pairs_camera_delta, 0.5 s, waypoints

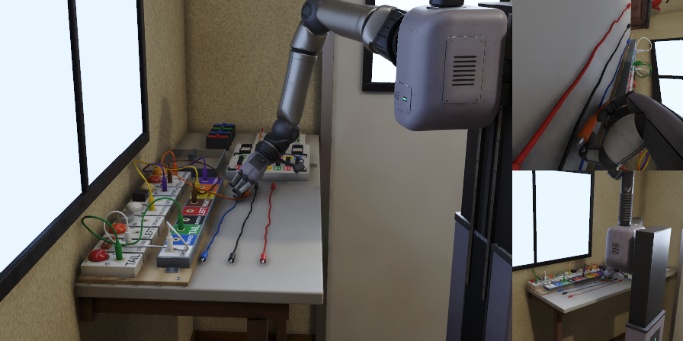R -45 63 1740, -55 73 40, -33 26 -91, 11, tips 14 23 90, 14 56 91, 5 37 63, -8 34 56. Base. Camera 543, 0 -96 -28

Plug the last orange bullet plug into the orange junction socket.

position x=+4 y=-58 z=-17 rotation rx=+9.2 ry=-7.5 rz=-13.6 thumb thumb_x=+0 thumb_y=+0 thumb_z=+0 index index_x=+0 index_y=+0 index_z=+0 middle middle_x=+1 middle_y=+0 middle_z=+0 ring ring_x=+0 ring_y=+0 ring_z=+0 | base forward=+0 left=+1 turn_left=+0.0
